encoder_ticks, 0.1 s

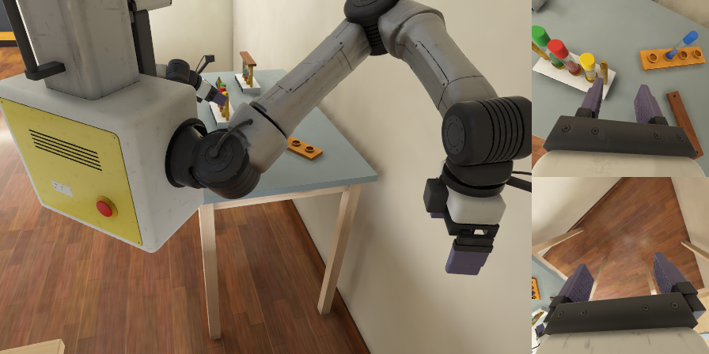R joints 130 23 63 123 63 79 -77, 36 -607 308, 9 -12 -99, -96 -27 -6, 94. L joints 79 47 -85 110 -132 45 44, 607 136 146, 67 -44 -60, -55 -84 0, 50. Torso joints 268. Base. Camera -409 -503 658, 75 32 -58, 42 -90 5
3529,2306,2768,3444,2767,2942,1169,94,2951,2582,1076,3297,547,2563,2547,50,268,0,0,2048

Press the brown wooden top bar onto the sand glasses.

3529,2306,2768,3442,2767,2942,1169,94,2908,2560,1097,3406,430,2707,2701,58,268,0,0,2048
